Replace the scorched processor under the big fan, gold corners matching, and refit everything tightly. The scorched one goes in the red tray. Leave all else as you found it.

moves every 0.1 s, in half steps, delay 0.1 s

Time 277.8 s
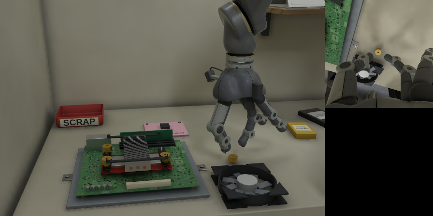C520 R541585429502600501585498552030t500472676i530622659m500526678r470625657e564441368

hold
R500518500
R498536501498500501500
R498540501
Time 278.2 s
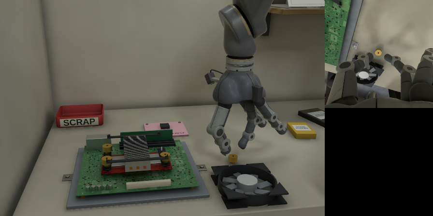C520 R541587429502600501585498552030t500472676i530622659m500526678r470625657e563441369

R500532500
R503518500
hold
hold
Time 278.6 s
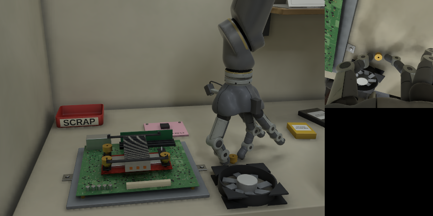C520 R541593429501600501585499552030t500472676i530622659m500526678r470625657e558445372

hold
Rt500505500i500503498m500495500
hold
Rm500495500
Rt500505500m500495500
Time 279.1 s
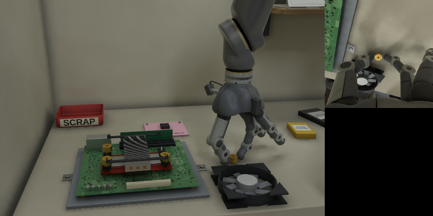C520 R541593429501600501585499552025t500475676i530623658m500523678r470625657e558445372

Rt500505500m500496500
Rt500502499i500499501m500496498r500499501
Rt500504498i500494505m500491496r500496503
Rt500506497i500493506m500488495r500491507
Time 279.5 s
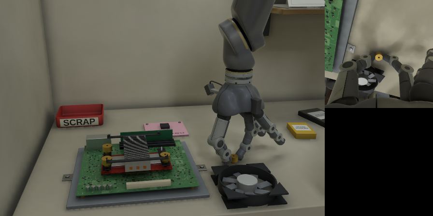C520 R541593429501600501585499552018t500478676i530624657m500520679r470625657e558445372

Ri500492506r500492507
Rt500507498i500492506r500492506
Ri500492506r500492506
Ri500492505r500492506
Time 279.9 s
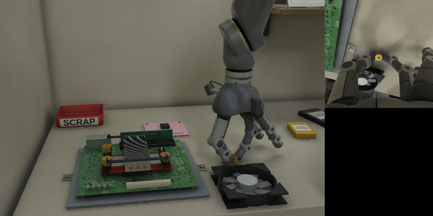C520 R541593429501600501585499552017t500478675i530616664m500518677r470617663e558445372

Ri500492505r500497502
R500494500i500492505
R500484500i500492505m500490497
R500468500i500492505r500499501
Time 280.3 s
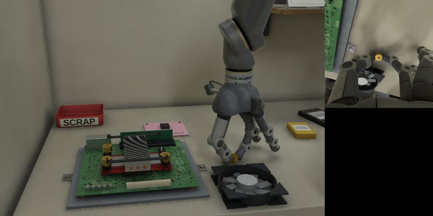C520 R541593429501600501585499552017t500478675i530607670m500518677r470608670e559444372

R500448500i500492504r500497502
R497434500499498498500
R494430499499496498500r500499500
R482436498500492500500i500497501
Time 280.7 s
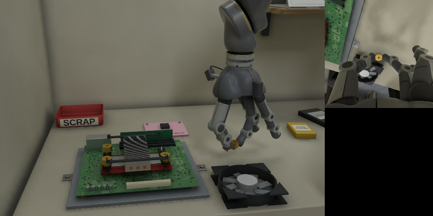C520 R541582429501600500585499553017t500479675i530597675m500519678r470606671e566439369

R463448499500484500500r500499500
R440466498500472497500r500496502
R414484497502462499500r500494503e471520494
R399496493500454500500
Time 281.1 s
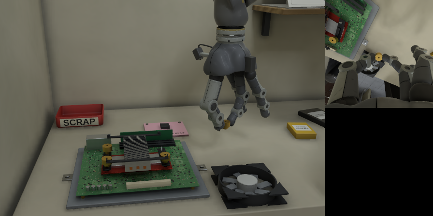C520 R533570429501600501577498564017t500479675i530595676m500519678r470604672e572436366

R395498494500452500500r500495502
R399500496498454501500r500496502
R403504495498456501500r500496502
R423516496500464503500
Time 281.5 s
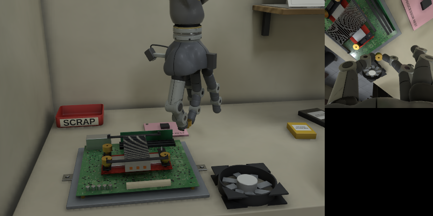C520 R510570427502600501550498587017t500479675i530594676m500519678r470598675e562442367

R456534497500480503500
R483542500500492503500
R496540501
R500528500501500502500
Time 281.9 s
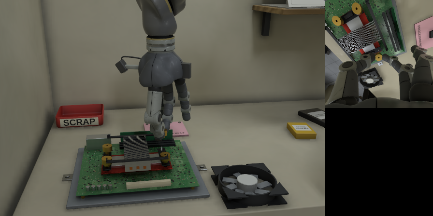C520 R498576427501600501533498594017t500479675i530594676m500519678r470596676e555449370

hold
hold
hold
R501500502
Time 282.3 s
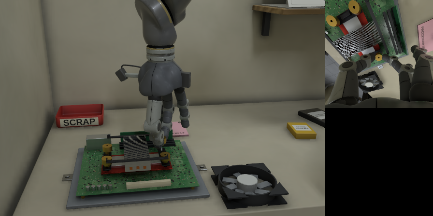C520 R498580427501600502533498594017t500479675i530594676m500519678r470596676e553450370

hold
hold
R500504500502500499500
R499510498504500499500
R499512498
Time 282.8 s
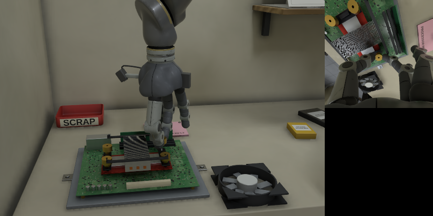C520 R498581427501600503533497594017t500479675i530594676m500519678r470596676e553450370

R500510500500502500500
R501508502500512500500
R500506500500524500500
R500502500500538500500
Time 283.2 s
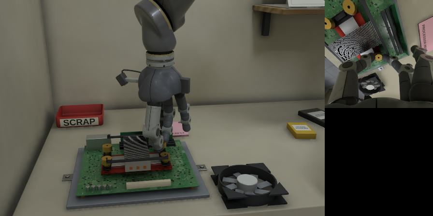C520 R498583427501600503539496592017t500478676i530594676m500518678r470596676e551452369

R498500501500544500500
R498500501500530500500
hold
hold
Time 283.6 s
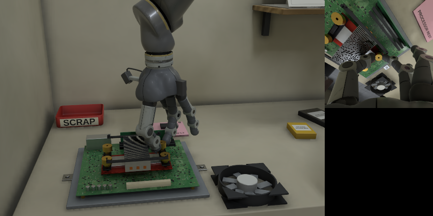C520 R498583427502600503561496579017t500478675i530595676m500518678r470596676e550455366

Rt500505498m500492497r500499500
Rt500502499m500497499
Rt500499500m500501500r500501500
Rt500498500m500502500r500501500
Rt500497500m500503500
Rt500496500m500504500
Rt500496500m500503500
Rt500496500
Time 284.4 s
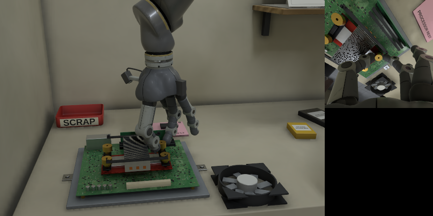C520 R498583427502600503560496580023t500476675i530595676m500522678r470596676e550455366

hold
R500502500t500497500
hold
Rt500497501
hold
R499500498
R499490498
R500480500
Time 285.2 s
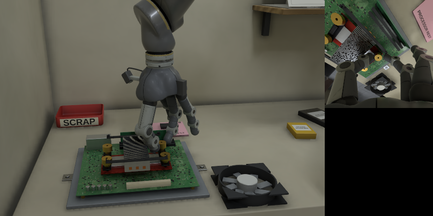C520 R498583427502600503560497580028t500473675i530595676m500523678r470596676e550455366

R500472500
R500470500t500501500i500513494m500501500r500512494
R500472500i500517491r500517490
R501478502i500517490r500516490
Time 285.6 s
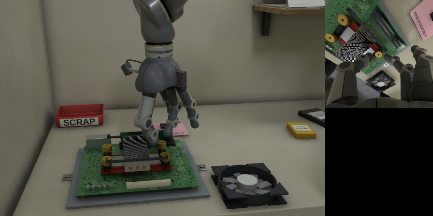C520 R498577427502600503561497580029t500471676i530597675m500524678r470598675e552452365

R500486500i500516489m500501500r500512491
Ri500514489r500513490
Ri500511491r500511491
hold
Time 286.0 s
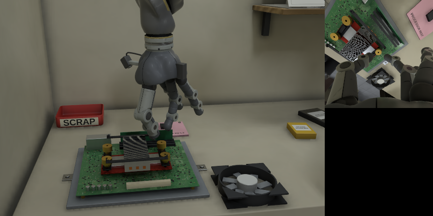C520 R498574427502600503560496580029t500472676i530616664m500525678r470615665e554450365

hold
Rt500491504i500497503m500509503r500497503
Rt500470507i500486511m500526505r500486511
Rt500449504i500474518m500549504r500474518
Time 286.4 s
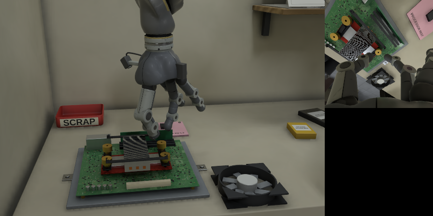C520 R498574427502600503560496580032t500471676i530623658m500526679r470623658e554450365

Rt500444497i500471517m500552498r500473516
Rr500479511
Rt500477494m500523495
Rt500488496i500496502m500511497r500495502
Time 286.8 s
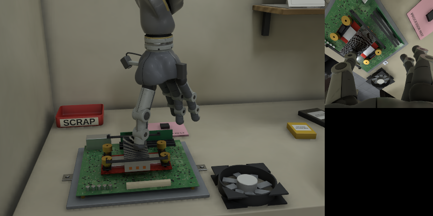C520 R498574427502600503560496580128t500424681i530598675m500575682r470598675e554450365

hold
R500498500t500497498
R500486500500502500500t500499499e504498492
R496472498498508501500
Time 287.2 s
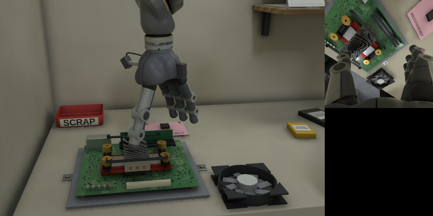C520 R498574427502600503560496580152t500407676i530591678m500590678r470591678e554450365

R485472489491530509500
R472478478486552515500
R463482472483568522500
R461484469486574525500
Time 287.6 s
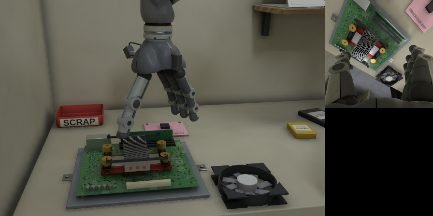C520 R495568424496600497577505564152t500407676i530591678m500590678r470591678e555449364

R467494474490566524500
R475506479494550519500
R485526486496530512500
R494542495499512506500
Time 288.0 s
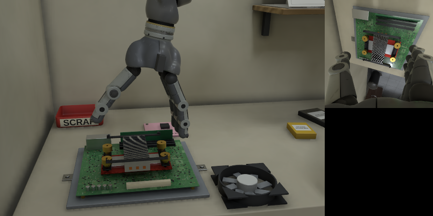C520 R487567418477597496595523519152t500407676i530591678m500590678r470591678e558448358

R498544501e479522495
R500534500
R500518497
hold
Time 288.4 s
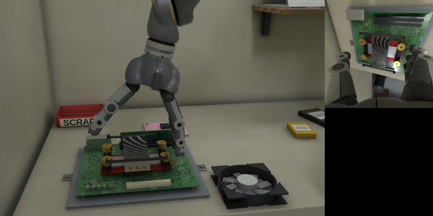C520 R486576417475597497596526513152t500407676i530591678m500590678r470591678e554452357

hold
hold
hold
R485500520
R469500536500502500500
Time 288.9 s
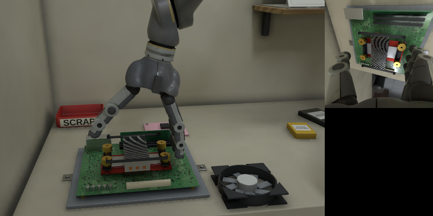C520 R486577417474597497596526514152t500407676i530591678m500590678r470591678e554452357

R465502513
R469500478
R480498465
R488498462i500497501m500495502
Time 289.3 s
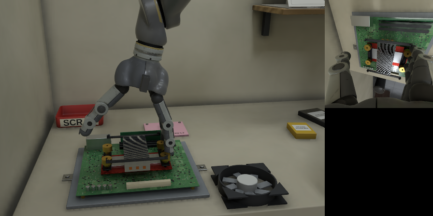C520 R480577420475597497596525513152t500407676i530593677m500595676r470594677e550456359

R494498457i500493502m500493503r500493503
R502498452i500489504m500493503r500490504
R515498455i500485506m500498501r500486506
R523498477i500483508m500501500r500485507
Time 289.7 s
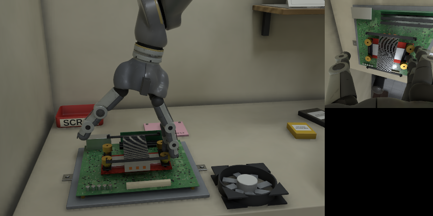C520 R480577415475597497596525515152t500407675i530601673m500590678r470600674e552455355

R527500510497504502500i500487506r500489505
R522500541i500498501r500499500
R496500554i500504498r500504498
R475500547i500506498
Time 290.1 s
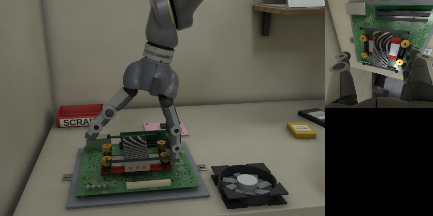C520 R485577416474596497595526514152t500407675i530585680m500591678r470585681e555452357

R466500511r500504498
R469500478i500502499r500502499
R479498463
R487500460m500493503
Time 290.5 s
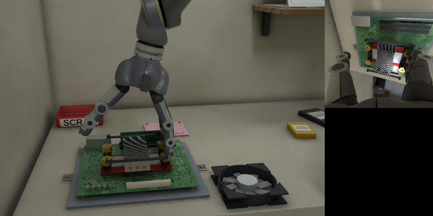C520 R480577420475597497596526514152t500407675i530593677m500596676r470593677e550456359

R495498455i500494502m500491503r500494503
R502498452i500490504m500491503r500491504
R515498455i500485507m500497501r500487506
R524500475i500483508m500501500r500485507e519488482
